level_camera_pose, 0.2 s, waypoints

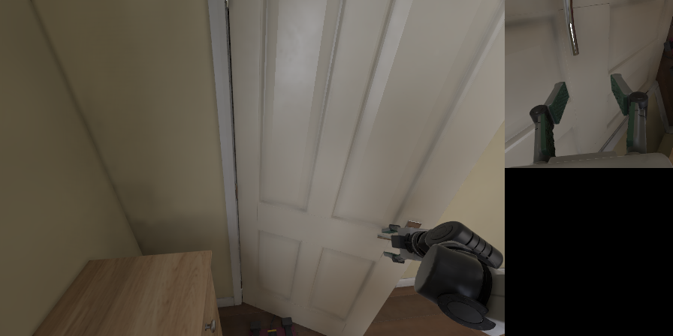R 439 487 399, 14 74 65, -15 67 -73, 58. Base. Head -14 28. Camera 1569, 0 47 88, 100 0 0
R610622350514574565485567427058 B500500500 E500500

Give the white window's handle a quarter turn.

R610622350514574566485567427058 B467505544
